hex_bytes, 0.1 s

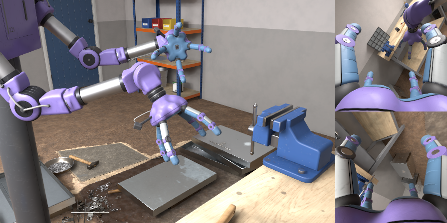R 65 442 867, 53 79 -29, 47 1 88, 195, tips 0 -110 179, 109 0 179, 0 109 179, -109 0 179. L 52 200 1185, 13 7 -99, -99 8 -12, 195, tips 0 110 179, 110 0 179, 0 -110 179, -110 0 179. Camera 1306, -1 35 94, 100 2 0

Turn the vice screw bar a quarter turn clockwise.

8008018008008008000008008008008008008008008008008008008008008007FF800800800000800800800800800800800800800800800800
